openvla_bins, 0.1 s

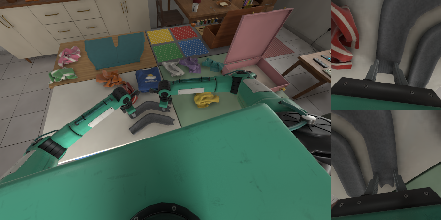R -2 -21 780, 0 46 89, 22 -87 45, 37. L -226 24 757, 1 46 89, 65 67 -36, 37. Base. Head -18 62. Camera 1497, 0 -47 -88

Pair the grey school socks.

128 129 128 128 128 128 69 128 128 128 128 128 128 69 128 128 128 128 128
